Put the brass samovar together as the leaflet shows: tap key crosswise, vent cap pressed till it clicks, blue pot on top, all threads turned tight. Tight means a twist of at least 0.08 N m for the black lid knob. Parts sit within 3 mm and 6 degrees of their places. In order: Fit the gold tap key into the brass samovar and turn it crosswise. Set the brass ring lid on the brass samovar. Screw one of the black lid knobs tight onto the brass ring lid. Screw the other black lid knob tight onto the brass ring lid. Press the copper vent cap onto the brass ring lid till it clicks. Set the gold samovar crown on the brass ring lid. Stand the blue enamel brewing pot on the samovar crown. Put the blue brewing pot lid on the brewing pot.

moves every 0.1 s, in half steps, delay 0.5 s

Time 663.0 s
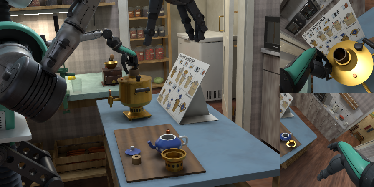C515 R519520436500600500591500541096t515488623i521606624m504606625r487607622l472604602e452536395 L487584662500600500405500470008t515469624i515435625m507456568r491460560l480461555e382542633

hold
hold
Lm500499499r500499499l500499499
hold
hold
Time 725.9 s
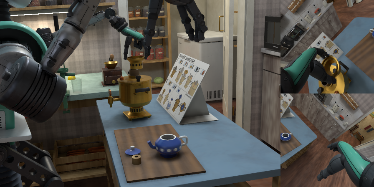C515 R519520436500600500591500541096t515488623i521606624m504606625r487607622l472604602e452536395 L495558632500600500400500504077t515504625i524412626m506413626r489457556l478458551e390536632

hold
hold
hold
hold
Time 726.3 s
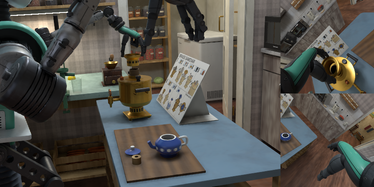C515 R519520436500600500591500541096t515488623i521606624m504606625r487607622l472604602e452536395 L492560646500600500400500501077t515504625i524412626m506413626r489457556l478458551e389536632

hold
hold
L504506500
L508514502
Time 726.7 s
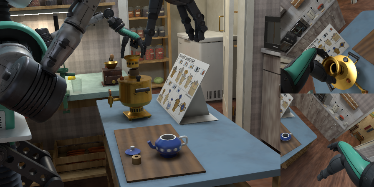C515 R519520436500600500591500541096t515488623i521606624m504606625r487607622l472604602e452536395 L492561647500600500400500501077t515504625i524412626m506413626r489457556l478458551e388536632

L506512501
hold
hold
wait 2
Lt500490502i499503500
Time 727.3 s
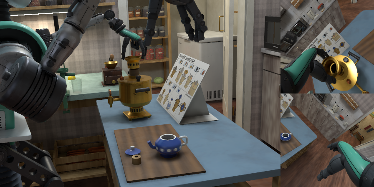C515 R519520436500600500591500541096t515488623i521606624m504606625r487607622l472604602e452536395 L493563647500600500400500501077t515504625i524412626m506413626r489457556l478458551e389537632

L500504500
L500508500t500488501i499504500m501511498
L500510500
L500510500
L498510499
L498510499
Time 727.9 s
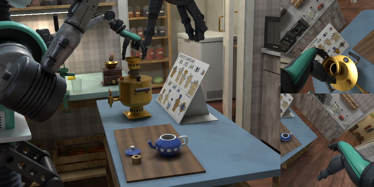C515 R519520436500600500591500541096t515488623i521606624m504606625r487607622l472604602e452536395 L493564647500600500400500501077t515505625i523412626m506413626r489457556l478458551e389537632

L500510500
L500510500
L498510499e495496502
L498510499
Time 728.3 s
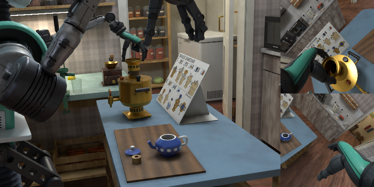C515 R519520436500600500591500541096t515488623i521606624m504606625r487607622l472604602e452536395 L493566647500600500400500501077t515505624i523413626m507413625r489457556l478458551e389538632

L500508500
L499510502
L497510501
L498510499
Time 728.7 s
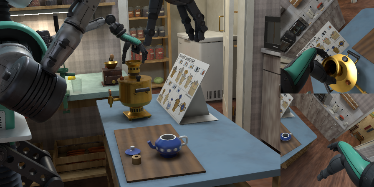C515 R519520436500600500591500541096t515488623i521606624m504606625r487607622l472604602e452536395 L493569647500600500400500501077t515505624i523413626m507413625r489457556l478458551e388538632

L500510500
L500510500
L498498499
hold
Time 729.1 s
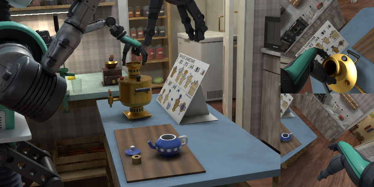C515 R519520436500600500591500541096t515488623i521606624m504606625r487607622l472604602e452536395 L493571647500600500400500501077t515505624i523413626m507413625r489457556l478458551e388539632

hold
hold
hold
hold
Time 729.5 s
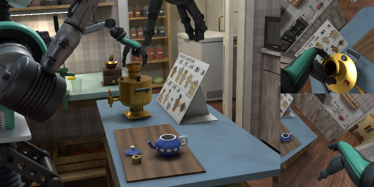C515 R519520436500600500591500541096t515488623i521606624m504606625r487607622l472604602e452536395 L493572647500600500400500501077t515505624i523413626m507413625r489457556l478458551e388539632

Lt500490502i501502500m499508499
Lt500497501i500501500m500503500
Lt500501500i500499500m500499500
Lt500501500i499499500
Lt500502500i500498500m500498500
Lt500502500i500497500m500498500
Lt500504499i500493500m500493500r500501501l500501501
Lt500501500i500491500m500490500r500501502l501503503
Lt500499500r500502506l500501503
Lt501497501r500501504l501501505
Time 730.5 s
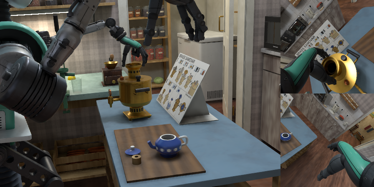C515 R519520436500600500591500541096t515488623i521606624m504606625r487607622l472604602e452536395 L493572647500600500400500501080t515507624i523412626m506412625r489457556l478458551e388539632

Lt501496501r500501506l501501504
Lr500501505l501500502
Lr501501503l500500502
Lr500500502l500500502
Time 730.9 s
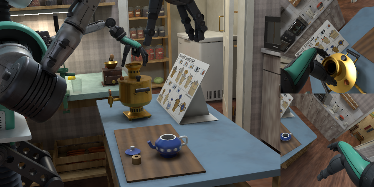C515 R519520436500600500591500541096t515488623i521606624m504606625r487607622l472604602e452536395 L493572647500600500400500501092t514510624i523403626m507403625r490458557l478460553e388539632

hold
L500496500r500500501
L500480500l501500501
L502462496t500503499i501496499m500496500
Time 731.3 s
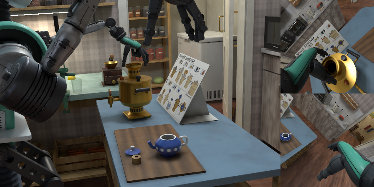C515 R519520436500600500591500541096t515488623i521606624m504606625r487607622l472604602e452536395 L493572647500600500400500501090t515506625i523401626m507401625r490460565l478460557e388539632

L505446482498496499500t500507498i501493499m500493500
L509442462498492499500
L516462431500488500500t500504499i500497499
L520490409502484501500
L522520401500480500500
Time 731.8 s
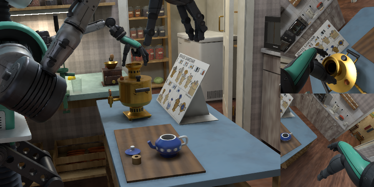C515 R519520436500600500591500541096t515488623i521606624m504606625r487607622l472604602e452536395 L493569647500600500400500501090t515506625i523401626m507401625r490460566l479461559e388538632

L524538402500480500500e516506495
L523546404500482500500
L522546406500482500500
L523548404500482500500
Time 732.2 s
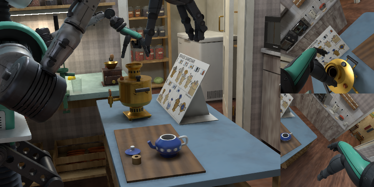C515 R519520436500600500591500541096t515488623i521606624m504606625r487607622l472604602e452536395 L495560637500600500400500494096t515513623i524395624m507394625r490460566l479461559e390536632

L523548404500482500500
L523548404498482499500
L523548404498480499500e557516469
L521546403500480500500
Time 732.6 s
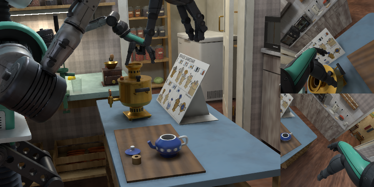C515 R519520436500600500591500541096t515488623i521606624m504606625r487607622l472604602e452536395 L500568616500600500402500480096t515512623i524394624m507394625r490460566l479461559e396538630

L521546403500482500500
L521548403500482500500
L522548406500482500500
L523548404500482500500e563520436
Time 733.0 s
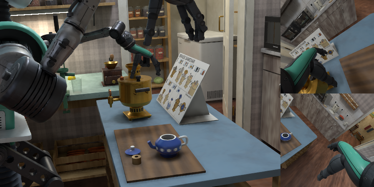C515 R519520436500600500591500541096t515488623i521606624m504606625r487607622l472604602e452536395 L505578596500600500406500467096t515512623i524394624m507394625r490460566l479461559e407543625

L521548403500482500500e559518430
L521546403500482500500e557520421
L519548404500482500500e552524414
L521548405500482500500e546524409
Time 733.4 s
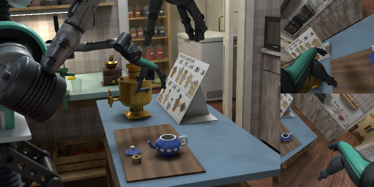C515 R519520436500600500591500541096t515488623i521606624m504606625r487607622l472604602e452536395 L510588575500600500411500454096t515512623i524394624m507394625r490460566l479461559e420548614

L520548406500482500500e539520403
L517546416500484500500
L514542430500486500500
L509536453500490500500
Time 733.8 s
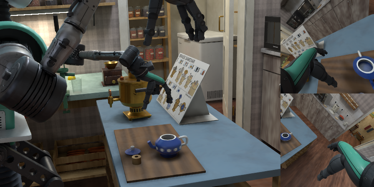C515 R519520436500600499591500541096t515488623i521606624m504606625r487607622l472604602e452536395 L515599555500600500418500442096t515512623i524394624m507394625r490460566l479461559e433552598

L506528471501494498500
L502516488
L500504496
hold
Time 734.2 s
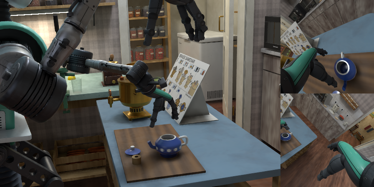C515 R519520436500600500591500541096t515488623i521606624m504606625r487607622l472604602e452536395 L520610534500600500427500431096t515512623i524394624m507394625r490460566l479461559e440556578

hold
hold
hold
hold
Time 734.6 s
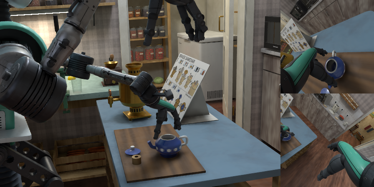C515 R519520436500600500591500541096t515488623i521606624m504606625r487607622l472604602e452536395 L521613531500600501429501429096t515512623i524394624m507394625r490460566l479461559e441558573

L502514501
L503530504497500501500
L503540504
L501540503
L500534500
L499526497
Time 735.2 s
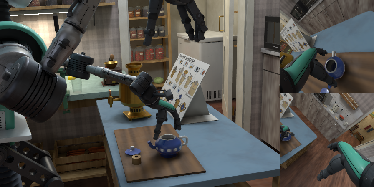C515 R519520436500600500591500541096t515488623i521606624m504606625r487607622l472604602e452536395 L521614531501600500429501430096t515512623i524394624m507394625r490460566l479461559e440558573

L500514500
hold
hold
hold
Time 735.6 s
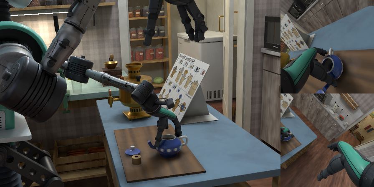C515 R519520436500600500591500541096t515488623i521606624m504606625r487607622l472604602e452536395 L521623531500600499429499430096t515512623i524394624m507394625r490460566l479461559e439561571

Lt500497501i500507501m500503500
Lt500495501i500510501m500505500
Li500508501m500505500
Lt500495500i500502500m500506500
Lt500496500m500505500
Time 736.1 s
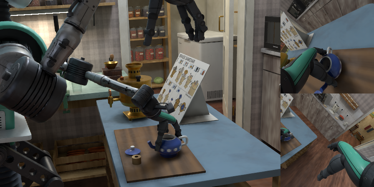C515 R519520436500600500591500541096t515488623i521606624m504606625r487607622l472604602e452536395 L521624531500600499429500430096t515512623i524394624m507394625r490460566l479461559e439562570

Lt500499500m500505500
Lt500498501i500502501m500501501
Lt500489502i500506501m500504500r500500499
Lt500481502i499509501m500507500r500500497l500500497
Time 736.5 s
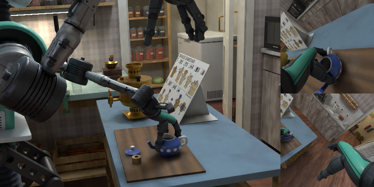C515 R519520436500600500591500541096t515488623i521606624m504606625r487607622l472604602e452536395 L521624531500600499429500430091t515507624i524403625m506400625r490460566l479461559e439562570

Lt500476502i499511501m500510500
Li499512501r500500497
Lt500479501m500510500r500500497l501499498
Ll501499498
Lr500500497l501499498
Lr500500497l500500498
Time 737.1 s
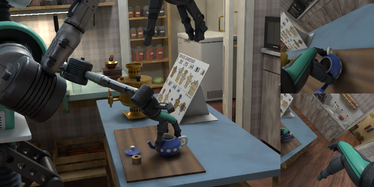C515 R519520436500600500591500541096t515488623i521606624m504606625r487607622l472604602e452536395 L521624531500600499429500430086t515504624i524403625m506402625r490460564l479460558e439562570

L498496499
L500480500r500499497l500500498
L500460504500502500500e507480517
L496444525500510500500e502474548
L489436551500518500500r499499499l500499499e491476581
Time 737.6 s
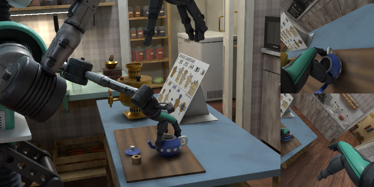C515 R519520436500600500591500541096t515488623i521606624m504606625r487607622l472604602e452536395 L521624531500600499429500430086t515504624i524404625m506402625r490460560l479459554e439562570

L483434575500524500500e478476603
L480438586500530500500e467474611
L479438593501534498500t501479501r500498499e456470610
L477438592500534500500e449470602
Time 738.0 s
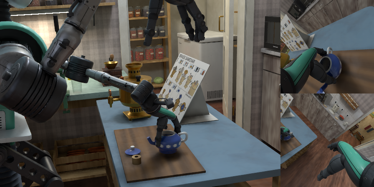C515 R519520436500600500591500541096t515488623i521606624m504606625r487607622l472604602e452536395 L521618533500600499427500432086t515504624i524404625m507402625r491459557l479459552e440559575

L478436590500532500500e443468592
L478438590500532500500e439470581
L477438592500532500500e437468573
L477440592500532500500
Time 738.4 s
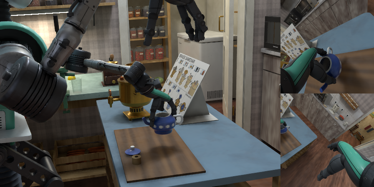C515 R519520436500600500591500541096t515488623i521606624m504606625r487607622l472604602e452536395 L516605550500600500414500448086t515504624i524404625m507402625r490458556l478458551e433554598

L477440592500534500500
L478438590500534500500
L478440590502532501500
L478440590502532501500
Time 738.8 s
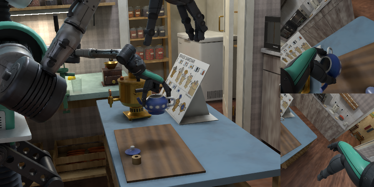C515 R519520436500600500591500541096t515488623i521606624m504606625r487607622l472604602e452536395 L511592569500600500405500470086t515504624i524403625m507402625r490457556l478458551e420547615

L477440592500532500500
L476440589500532500500e458476521
L476440589500534500500e468476515
L476440589500534500500t502480502m499511500
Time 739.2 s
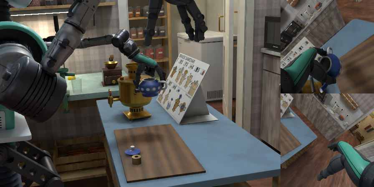C515 R519520436500600500591500541096t515488623i521606624m504606625r487607622l472604602e452536395 L506578590500600500400500497086t515504624i524403625m507402625r490457556l478458551e406542626

L476442589499532502500
L476444589501532503500
L477452592500536500500
L475466595500536500500
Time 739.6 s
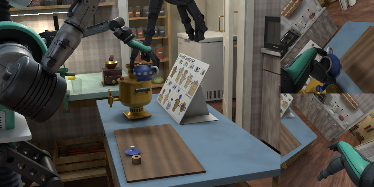C515 R519520436500600500591500541096t515488623i521606624m504606625r487607622l472604602e452536395 L502567607501600500402501518086t515504624i524403625m507402625r490457556l478458551e397537630

L476482593500534500500
L477494583502532501500t500479501m500510500
L482502565502526501500
L489504546502518501500
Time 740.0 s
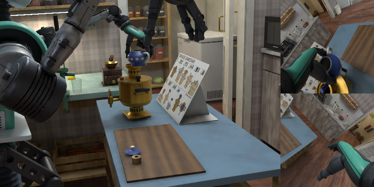C515 R519520436500600500591500541096t515488623i521606624m504606625r487607622l472604602e452536395 L496555629500600499410501545086t516504624i523404625m506403625r490457556l478458551e397534630

L494504524
hold
Lt499479501
hold
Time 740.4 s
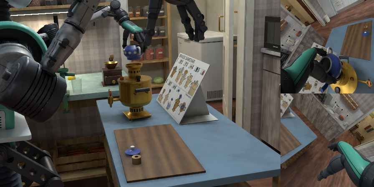C515 R519520436500600500591500541096t515488623i521606624m504606625r487607622l472604602e452536395 L492553644500600500421501561086t516504624i523404625m506403625r490457556l478458551e403531628

hold
hold
hold
L502510501503502499500
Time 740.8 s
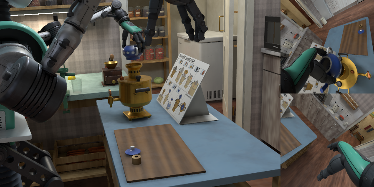C515 R519520436500600500591500541096t515488623i521606624m504606625r487607622l472604602e452536395 L491554647500600500423500564086t516504624i523404625m506403625r490457556l478458551e406530626

L501522503
L501526503503500499500
L501520503
L500510500
hold
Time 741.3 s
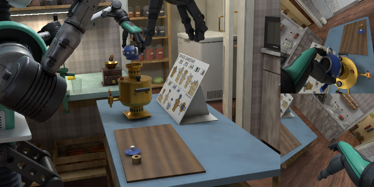C515 R519520436500600500591500541096t515488623i521606624m504606625r487607622l472604602e452536395 L492555648500600501423499564086t515504624i524404625m506403625r490457556l478458551e406530627

hold
hold
hold
L500502500
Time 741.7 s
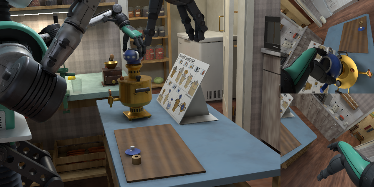C515 R519520436500600500591500541096t515488623i521606624m504606625r487607622l472604602e452536395 L492560648500600502423499564086t515504624i524404625m506403625r490457556l478458551e405533627

L500504500
L498504499
L498504499
L500504500
L500504500
L500506500
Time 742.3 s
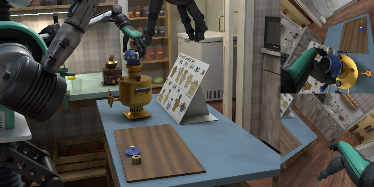C515 R519520436500600500591500541096t515488623i521606624m504606625r487607622l472604602e452536395 L492560648500600502423499564086t515504624i524404625m506403625r490457556l478458551e405533627

L498506499
L498504499e494496503
L500502500
L500502500
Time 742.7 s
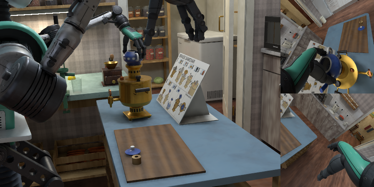C515 R519520436500600500591500541096t515488623i521606624m504606625r487607622l472604602e452536395 L492561648500600502423499564086t515504624i524404625m506403625r490457556l478458551e404534627

L498504499
L498506499
L500498500
hold
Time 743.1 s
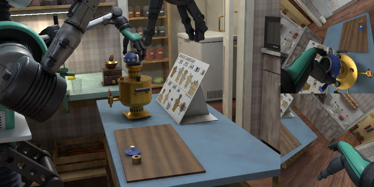C515 R519520436500600500591500541096t515488623i521606624m504606625r487607622l472604602e452536395 L492563648500600502423499564086t515504624i524404625m506403625r490457556l478458551e404534628

hold
hold
hold
hold
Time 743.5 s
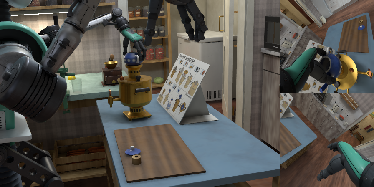C515 R519520436500600500591500541096t515488623i521606624m504606625r487607622l472604602e452536395 L492563648501600502423499564086t515504624i523404625m506403625r490457556l478458551e404534628

hold
L498498499
L496498498t500484502i500509501m500507500
Lt500495501i500503500m500503500
Lt500501500i500499500m500499500
Lt500501500i500498500
Lt500501500i500498500m500498500
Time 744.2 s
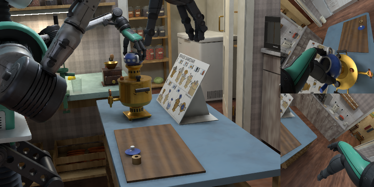C515 R519520436500600500591500541096t515488623i521606624m504606625r487607622l472604602e452536395 L492563648500600502423499564086t515504624i524404625m506403625r490457556l478458551e404534628

Lt500501500i500498500m500498500
Lt500504500i500498501m500494500r500501501l500501501
Lt501505499i500494500m500494500r500501502l500502504
Lr500502506l500501503
Lr500501504l501501505
Lt500500501r500503504
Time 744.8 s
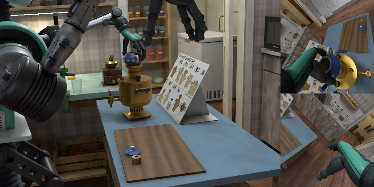C515 R519520436500600500591500541096t515488623i521606624m504606625r487607622l472604602e452536395 L492563648500600502423499564092t514508624i524400625m506400625r490457556l478458551e403534628

Lr500501505l501501504
Ll500500502
Ll500500502
hold
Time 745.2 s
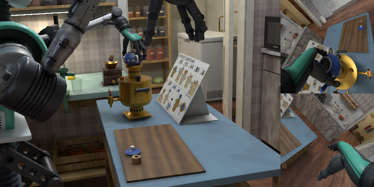C515 R519520436500600500591500541096t515488623i521606624m504606625r487607622l472604602e452536395 L492563648500600502423499564096t515512623i524397625m506395625r490459561l478460555e403534628

Lr500500501
hold
hold
L500480500
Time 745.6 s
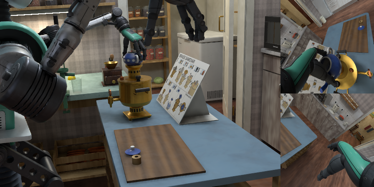C515 R519520436500600500591500541096t515488623i521606624m504606625r487607622l472604602e452536395 L492563648500600502423499564096t515511623i524397625m506395625r490460566l479461560e403534628

L499458497t500495501i500502500m500503500
L500436491t500489501i500507500m500508500
L500426478500496500500t500486501i500510500m500512500
L499440445500490500500m500512500
L497472415500484500500i500509499m500512500
L496514403500482500500i500511500m500512500e443522522
L495542405498482499500t500499498i500511500m500512500
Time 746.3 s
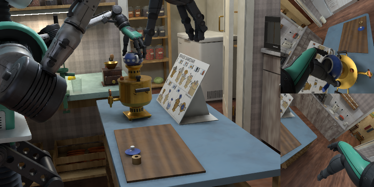C515 R519520436500600500591500541096t515488623i521606624m504606625r487607622l472604602e452536395 L491557647500600502423499564096t515509624i524400626m506396625r490460566l479461560e404531627

L496558408498484499500t500493499i500512500m500512500
L496562408498484499500t500489500i500512500m500512500
L498562409498484499500t500489500i500505500m500505500
L499562407498484499500t500489500i500505500m500504500
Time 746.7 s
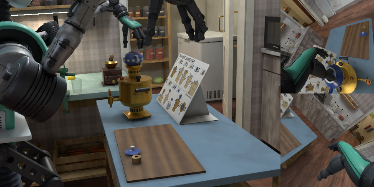C515 R519520436500600500591500541096t515488623i521606624m504606625r487607622l472604602e452536395 L492548634500600503418499557068t515495626i524412625m506412625r490460566l479461560e397532630

L498562409498484499500t500501500i500502500
L498562409500484500500t500497499i500505499m500505499r500500499l500500499e501514498
L498562409500484500500t500498500i500501500m500501500r500499500l501500500e511512497
L498560409498484499500t500495500r500499500
